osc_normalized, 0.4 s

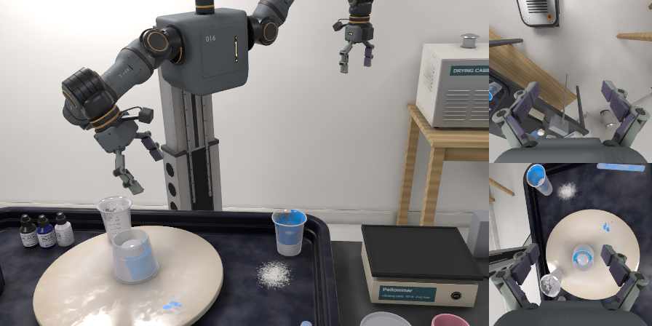R 508 -487 294, 23 40 -89, 58 -79 -21, 106. L 402 336 357, 0 0 -100, 0 100 0, 106. Camera 1354 -897 748, -71 56 -43, 63 77 -3

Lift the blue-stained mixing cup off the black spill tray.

[0.385, 0.580, -0.483, 0.160, -0.226, 0.595, -1.00, 0.000, 0.000, 0.000, 0.000, 0.000, 0.000, -1.00]
